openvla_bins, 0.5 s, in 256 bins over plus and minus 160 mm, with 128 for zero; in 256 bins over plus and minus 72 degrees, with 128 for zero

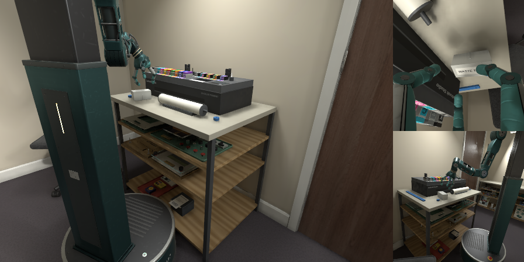R -309 -305 1249, -1 71 71, -97 -17 16, 77, tips 0 -47 153, 40 23 152, -40 23 153. Base. Camera 1107, 2 -92 -38

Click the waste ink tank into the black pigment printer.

118 127 151 105 92 91 138 128 128 128 128 128 128 128 128 128 128 128 128
